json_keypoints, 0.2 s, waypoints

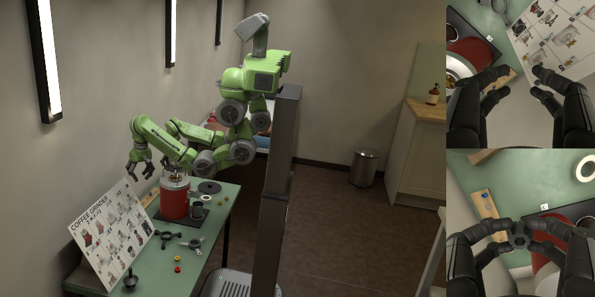R 452 -126 892, 2 1 -100, -97 25 -1, 16, tips 19 -17 130, 18 15 131, -18 16 131, -18 -17 131. L 471 203 1020, 10 -10 -99, 69 72 0, 30, tips 19 23 147, 18 -23 146, -18 -23 147, -18 23 147. Base. Camera -216 1537 1811, 21 -89 -40, -96 -26 7
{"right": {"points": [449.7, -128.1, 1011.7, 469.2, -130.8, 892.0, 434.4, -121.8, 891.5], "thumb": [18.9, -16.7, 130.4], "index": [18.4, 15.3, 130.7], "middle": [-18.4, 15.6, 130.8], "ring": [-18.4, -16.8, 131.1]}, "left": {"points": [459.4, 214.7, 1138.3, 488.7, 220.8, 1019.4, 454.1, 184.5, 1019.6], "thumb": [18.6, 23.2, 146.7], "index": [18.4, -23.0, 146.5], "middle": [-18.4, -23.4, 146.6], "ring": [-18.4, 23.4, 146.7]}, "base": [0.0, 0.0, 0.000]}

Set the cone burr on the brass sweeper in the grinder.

{"right": {"points": [436.3, -94.5, 1065.1, 447.3, -95.1, 945.2, 426.1, -90.1, 945.2], "thumb": [18.8, -12.8, 128.4], "index": [18.4, 7.4, 126.8], "middle": [-18.4, 6.8, 126.7], "ring": [-18.4, -7.7, 126.1]}, "left": {"points": [459.5, 213.8, 1138.0, 489.1, 220.6, 1019.2, 454.5, 184.1, 1019.1], "index": [18.4, -23.2, 146.5], "middle": [-18.4, -23.1, 146.7], "ring": [-18.4, 23.7, 146.7]}, "base": [0.1, 0.0, 0.000]}
